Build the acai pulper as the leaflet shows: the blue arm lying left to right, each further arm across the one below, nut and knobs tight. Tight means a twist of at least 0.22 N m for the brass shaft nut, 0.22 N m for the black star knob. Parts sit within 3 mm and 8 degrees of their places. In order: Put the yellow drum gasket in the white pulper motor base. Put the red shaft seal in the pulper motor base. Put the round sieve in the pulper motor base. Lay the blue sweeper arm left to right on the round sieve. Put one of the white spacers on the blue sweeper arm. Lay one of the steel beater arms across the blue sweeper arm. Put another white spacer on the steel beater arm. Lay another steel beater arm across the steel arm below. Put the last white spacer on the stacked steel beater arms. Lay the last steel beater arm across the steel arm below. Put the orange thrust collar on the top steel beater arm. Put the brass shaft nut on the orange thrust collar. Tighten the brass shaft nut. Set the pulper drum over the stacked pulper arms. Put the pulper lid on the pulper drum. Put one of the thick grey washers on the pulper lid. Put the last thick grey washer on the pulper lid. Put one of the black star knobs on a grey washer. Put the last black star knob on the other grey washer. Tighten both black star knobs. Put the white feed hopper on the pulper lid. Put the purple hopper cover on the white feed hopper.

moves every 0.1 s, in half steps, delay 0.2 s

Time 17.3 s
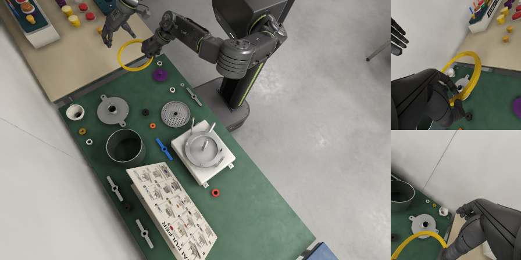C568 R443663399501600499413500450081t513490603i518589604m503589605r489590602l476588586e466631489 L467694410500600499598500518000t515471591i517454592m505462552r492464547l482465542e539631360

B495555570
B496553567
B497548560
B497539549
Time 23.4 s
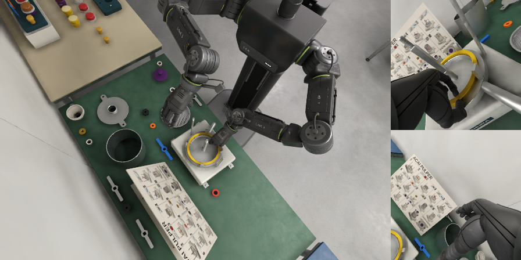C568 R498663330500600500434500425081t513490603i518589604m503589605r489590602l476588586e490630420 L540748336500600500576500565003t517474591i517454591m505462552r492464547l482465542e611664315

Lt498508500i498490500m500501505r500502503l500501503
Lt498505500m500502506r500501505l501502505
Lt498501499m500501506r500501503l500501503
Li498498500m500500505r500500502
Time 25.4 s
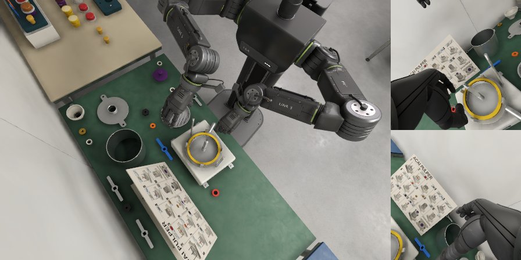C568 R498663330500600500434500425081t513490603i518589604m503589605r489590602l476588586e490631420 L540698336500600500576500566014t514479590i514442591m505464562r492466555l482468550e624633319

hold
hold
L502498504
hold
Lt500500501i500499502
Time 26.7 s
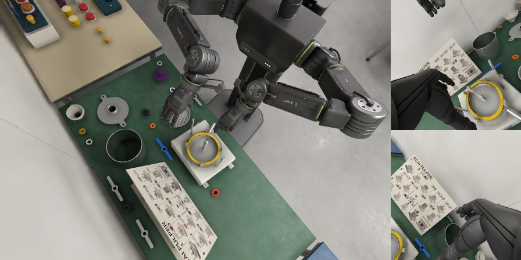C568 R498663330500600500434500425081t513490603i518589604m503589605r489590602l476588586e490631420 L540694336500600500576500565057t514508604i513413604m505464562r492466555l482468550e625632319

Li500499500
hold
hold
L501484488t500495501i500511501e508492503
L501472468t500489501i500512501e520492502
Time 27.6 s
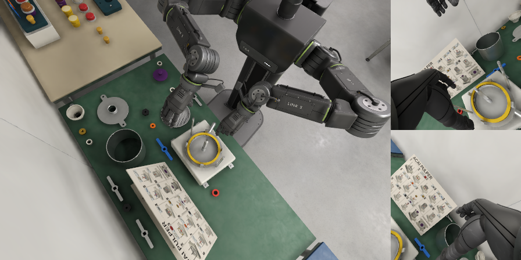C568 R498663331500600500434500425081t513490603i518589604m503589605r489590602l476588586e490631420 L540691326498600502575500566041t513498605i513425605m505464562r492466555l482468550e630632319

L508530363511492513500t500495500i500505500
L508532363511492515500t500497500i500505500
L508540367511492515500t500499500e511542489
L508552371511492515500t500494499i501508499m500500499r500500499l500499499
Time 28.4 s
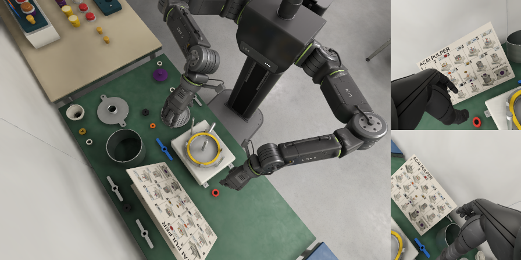C568 R498663330500600500434500425081t513490603i518589604m503589605r489590602l476588586e490631420 L542705285484597516570500572024t513486604i513437605m505464562r492466555l482467549e637647315

L505638486509492515500e477570492
L504640498511492515500e476572496
L502642504511492515500t501500500e470576499
L500638504511492513500
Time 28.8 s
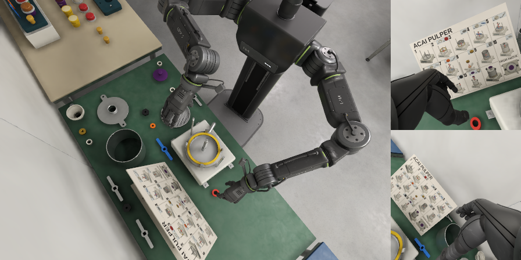C568 R498663330500600500434500425081t513490603i518589604m503589605r489590602l476588586e490631420 L542730278473594523566500576026t512487604i513434605m505464563r492466556l482467550e634661313

L500622504509492511500
L500600504507494509500
L502564504505494508500
hold
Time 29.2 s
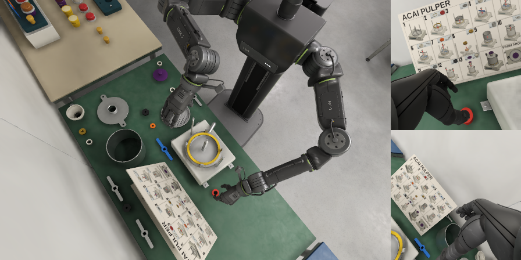C568 R498663330500600500434500425081t513490603i518589604m503589605r489590602l476588586e490631420 L542751278466590527562500578026t513487604i513434605m505464563r492466556l482467550e629674314

L500508504500498502500
hold
hold
hold
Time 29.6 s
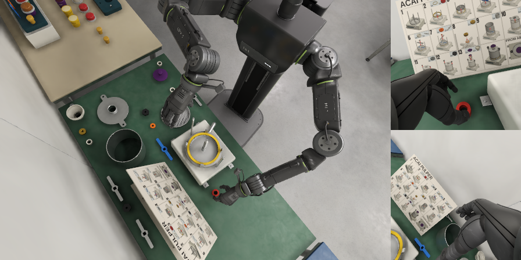C568 R498663330500600500434500425081t513490603i518589604m503589605r489590602l476588586e490631420 L542756278464589528561500579026t513487604i513434605m505464563r492466556l482467550e629678314

hold
hold
L499496508
L497496508
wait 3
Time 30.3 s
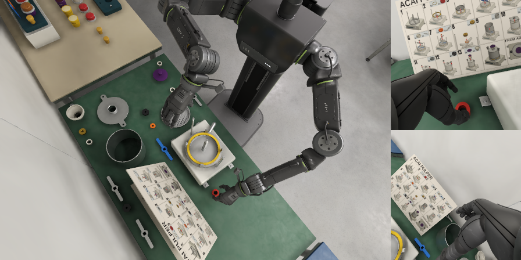C568 R498663330500600500434500425081t513490603i518589604m503589605r489590602l476588586e490631420 L542755278464589528561500579026t513487604i513434605m505464563r492466556l482467550e629677314

L500508504
L502518504
L502530504
L502536502
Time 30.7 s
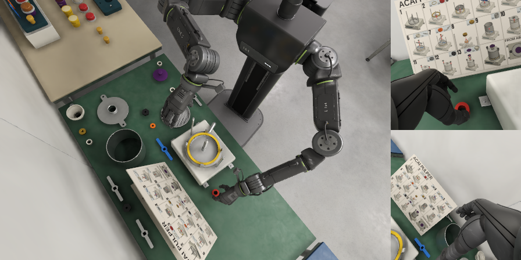C568 R498663330500600500434500425081t513490603i518589604m503589605r489590602l476588586e490631420 L542757278464589528561500579026t513487604i513434605m505464563r492466556l482467550e628678314

L500538502
L500534502
L500528504
L500522504
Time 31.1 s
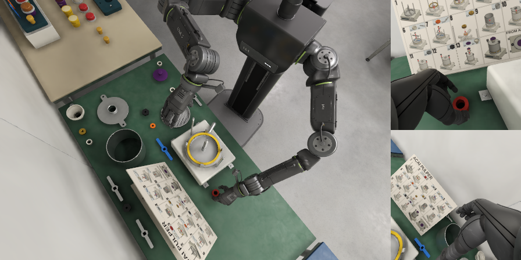C568 R498663330500600500434500425081t513490603i518589604m503589605r489590602l476588586e490631420 L542763278464589528561500579026t513487604i513434605m505464563r492466556l482467550e627684316

L502514504
hold
hold
hold
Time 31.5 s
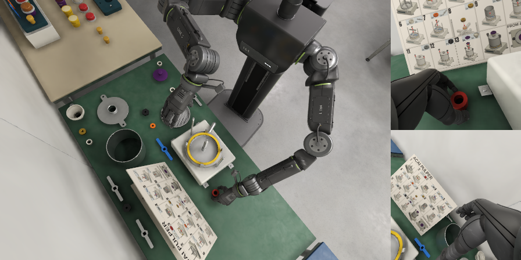C568 R498663330500600500434500425081t513490603i518589604m503589605r489590602l476588586e490631420 L542767278464589528561500579026t513487604i513434605m505464563r492466556l482467550e626688317

hold
hold
Lt500495500i500505500
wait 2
Lt500496500i500504500
Lt500496500i500504500
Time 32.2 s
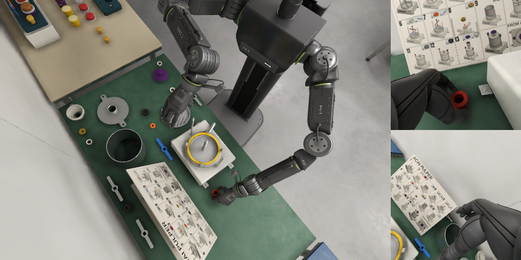C568 R498663330500600500434500425081t513490603i518589604m503589605r489590602l476588586e490631420 L542767278464589528561500579020t513484604i513438605m505464563r492466556l482467550e626688317

hold
Lt500498500i500502500
Lt500493499i501507499m500500498r500500498l500500499
Lt500488497i501512497m500500497l501500498
Lt501487497i502512497r500500497
L498486504t501485496i502514496m500500497l501500498
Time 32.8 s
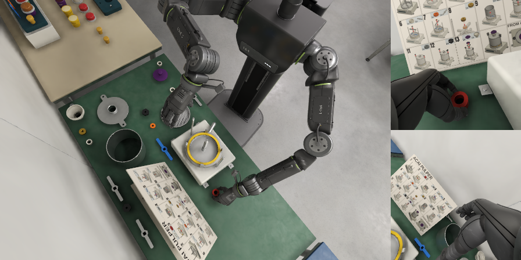C568 R498663330500600500434500425081t513490603i518589604m503589605r489590602l476588586e490631420 L542767278464589528561500579016t513481605i513441605m505464562r492466555l482467550e626688317

L498466504m500500497r500500498l500500498
L500436502t501486497r500500498l500500498e511444485
L500406504m500500497r500500498l500500498e516420480
L501386506e522410482
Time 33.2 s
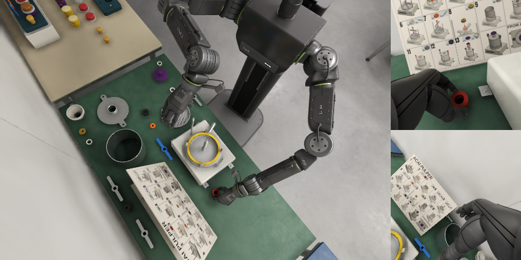C568 R498663330500600500434500425081t513490603i518589604m503589605r489590602l476588586e490631420 L542764278464589528561500579015t513480604i513441605m506464558r492466552l483467547e627683316

L501374506i501513497m500500497r500500498l500500498e531418487
L501368506e535428493
L499366508e534432497
L497366512m500499499r499499498l500499499e530436501
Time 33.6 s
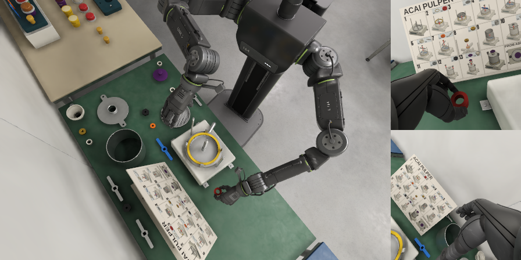C568 R498663330500600500434500425081t513490603i518589604m503589605r489590602l476588586e490631420 L542745278464589527561501579015t513480605i513441605m506464555r492466550l482467545e632669313

L494368521e528440503
L491372533e522446504
L484376550e519446506
L480384566e513448507
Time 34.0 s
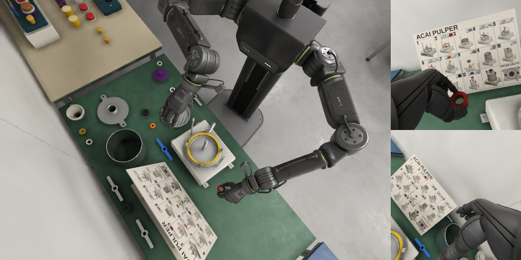C568 R498663330500600500434500425081t513490603i518589604m503589605r489590602l476588586e490631420 L542726279464589527561500579015t513480605i513441605m506463554r491465548l482466544e637660313

L475396581m500499499r500499499l500499499e505450508
L470410595
L465430608
L462454616
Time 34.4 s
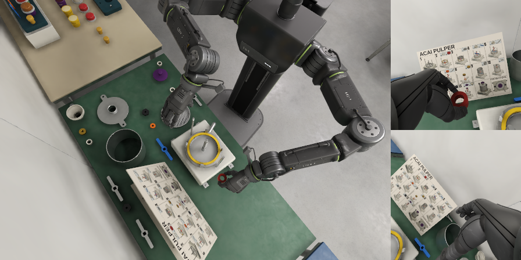C568 R498663330500600500434500425081t513490603i518589604m503589605r489590602l476588586e490631420 L538704290464589527561500579016t513480605i513441605m506462553r491465548l482465543e640649315

L461484622
L461514620e453492496
L462538616e441502495
L469550599
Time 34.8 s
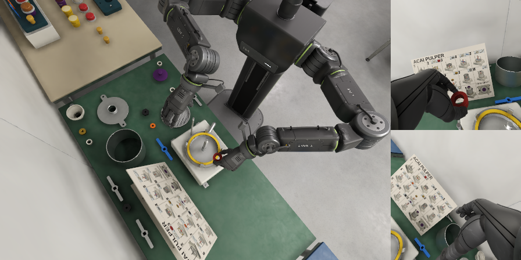C568 R498663330500600500434500425081t513490603i518589604m503589605r489590602l476588586e490631420 L533697306464589527561500579016t513480605i513441605m505462553r491464547l482465543e638646315

L477554578
L485542554
L495526529
hold
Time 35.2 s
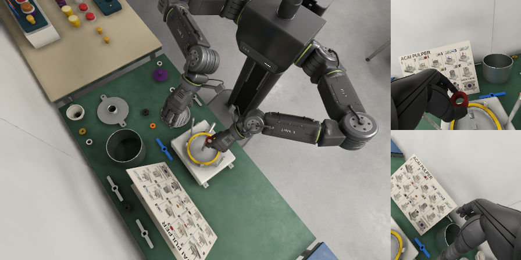C568 R498663330500600500434500425081t513490603i518589604m503589605r489590602l476588586e490631420 L527705324464589527561500579016t513480605i513441605m506462553r491464547l482465543e629647314

hold
L500498502
hold
hold
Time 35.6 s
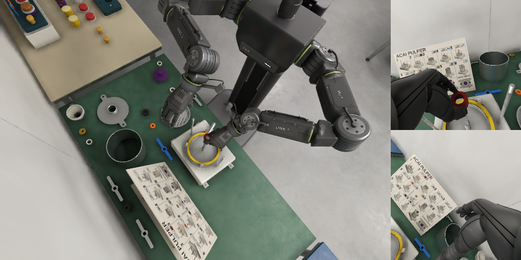C568 R498663330500600500434500425081t513490603i518589604m503589605r489590602l476588586e490631420 L526708327464589528561500579016t513480605i513441605m506462553r491464547l482465543e627649314

hold
L502500502
L502500500
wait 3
L500514502
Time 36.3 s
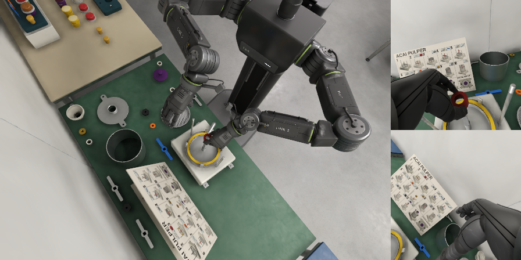C568 R498663330500600500434500425081t513490603i518589604m503589605r489590602l476588586e490631420 L526708327464589528561500579016t513480605i513441605m505462553r491464547l482465543e627649314

L500530502
L500548502
L500558502
L500566502e484538497
L500568502
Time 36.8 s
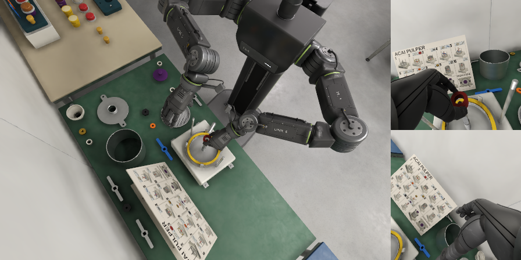C568 R498663330500600500434500425081t513490603i518589604m503589605r489590602l476588586e490631420 L526713326464589528561500579016t513480605i513441605m506462553r491464547l482465543e626652313

L502568502
L502566504
L502568504
L500568502
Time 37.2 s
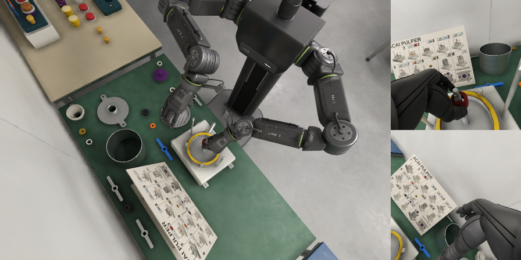C568 R498663330500600500434500425081t513490603i518589604m503589605r489590602l476588586e490631420 L526726326464589528561500579016t513480605i513441605m506462553r491464547l482465543e624661313

L500568502e484542503
L500566502
L502562502
L502556504
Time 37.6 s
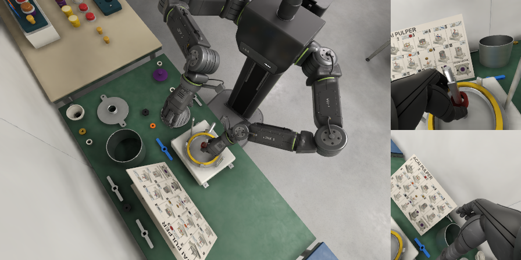C568 R498663330500600500434500425081t513490603i518589604m503589605r489590602l476588586e490631420 L526738326464589528561500579016t513480605i513441605m505462553r491464547l482465543e622669313

L500546502
L500536502
L500522502
hold
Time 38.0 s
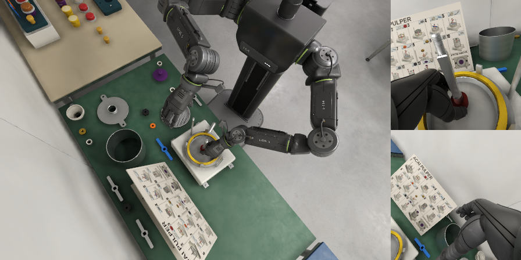C568 R498663330500600500434500425081t513490603i518589604m503589605r489590602l476588586e490631420 L526746326464589528561500579016t512480605i513441605m505462553r491464547l482465543e621674314

hold
hold
hold
Rm500499500
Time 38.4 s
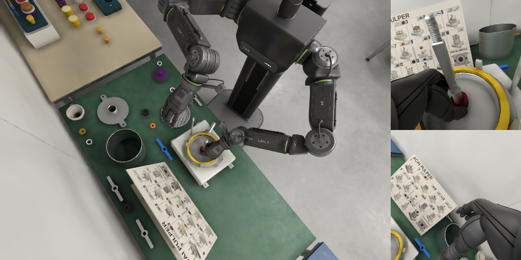C568 R498663330500600500434500425081t513490603i518589604m503589605r489590602l476588586e490631420 L526749326464589528561500579016t513480605i513441605m505462553r491464547l482465543e621676314

Ri498500500m500487500r500493501l500499501 Lt503486497
Ri497500500m500460488r500468497l501483506
Ri496500500m501453471r501447476l505456499
Ri497500500m502464460r502454458l506447476
Rm502484468r502476461l504464460
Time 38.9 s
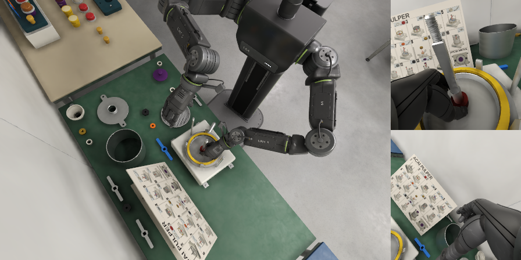C568 R498663330500600500434500425069t513490603i515589604m503553594r490558598l478569592e490631420 L526749326464589528561500579016t514480605i513441605m506462553r491464547l482465543e621676314

Ri499500500r500496477
Rr500499494l500501485
Rr500500495l500501495
R499500510t500505501i500495501 Lt501493499i501507499
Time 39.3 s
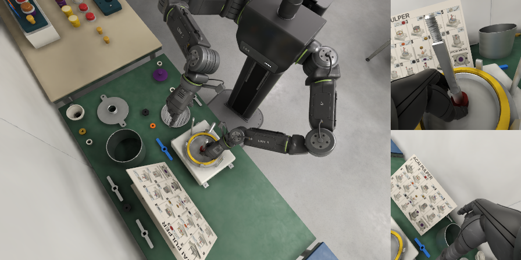C568 R498663330500600500434500425061t513489603i513589604m505537563r491534559l482533553e490631420 L526749326464589528561500579016t514480605i513441605m506462553r491464547l482465543e621676314

R498502520496502496500t500511501i500489501e490496519 Lt499500500i500501500
R493522537493504495500t500512501i500489501e481492540 Lt500501500i500499500
R491558553491506493500t500513500i500488500e469500559 Lt500501500i500498500
R488592565491506491500t500512500i500487500e458522566 L500488504t500502500i500498500
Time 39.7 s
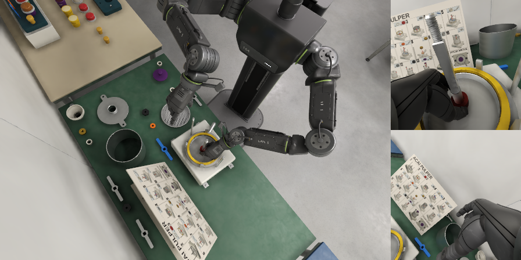C568 R498664332501600499434500425049t513497604i513581605m505537562r491534556l482533550e489630421 L526749326464589528561500579017t513481605i513440605m506462553r491464547l482465543e621676314

R488614569489508489500t500512500i500488500e450544567 L500464504t500503500i500497500e500472496
R488622571489508487500t500511500i500490500m500500499r500500499l501500499e450556567 L500432502t500507500i500494500m500501504r500500501l500501503e503448492
R490622571489508487500t500501500i500499500m499500500r500500499l501500500e456562564 L500402502t500505500i500496500m500500505r500502505
R492624571489506487500t500499500i500498500m499500500e460568566 L500380502t499503500m500500505l500502505
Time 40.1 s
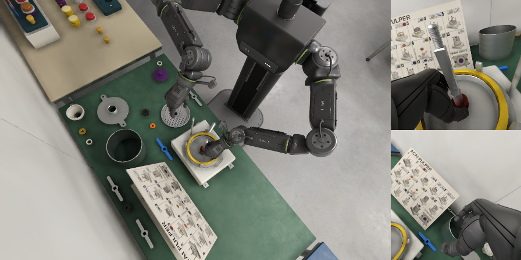C568 R496679342506600492431498428028t513511605i513566605m505537562r492534556l482533550e483633432 L526746326464589528561500579021t513483605i513437605m506462553r491464547l482465543e621675314

R492624571489506489500t501513498i501485497m500500499r500500499l500500499e466572563 L500366502m500500505r500501503
R492624569489506489500t500501500i499500500m501500500r500500501l500499500e471576561 L502360502m500501504r500500502l500500502
R490624569489508489500i499503500e477578560 L502360502m500501504r500500502l501500501
R490624569489508487500m500500501r500500501l500500501e482576566 L510362499l501500501
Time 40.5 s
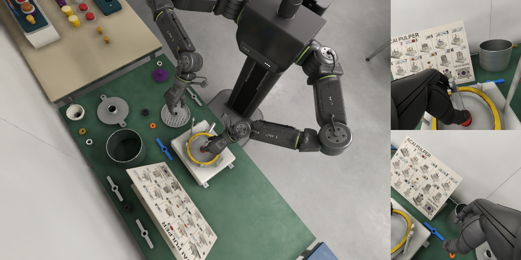C568 R494703355513598484428498431014t513520604i513556604m505537561r492534555l482533549e474647446 L526723326464589527561501579026t513487605i513434605m506463560r491466552l481467548e624658313

R490624569489508487500e488574565 L526364494r500500502l501500502
R490624569489508489500t500499500 L549376486r500500502
R492624569489508489500 L576394477l500500501
R492624569487508489500 L602420469
